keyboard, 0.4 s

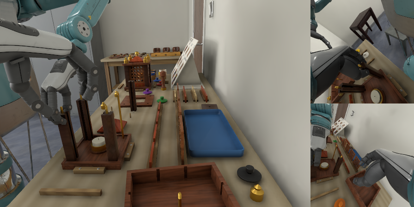R -144 95 300, 5 93 36, 78 -26 56, 47, tips 15 16 124, 24 78 126, 6 78 126. L -238 190 462, 1 100 -2, 12 2 99, 18, tips 16 -31 124, 23 -64 125, 6 -64 125. Base. Camera 1153, -2 34 94, 100 5 0

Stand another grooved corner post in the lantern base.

L> d1 f3 x14 thumb -2 18 5 index 1 -7 2 middle 0 -6 3
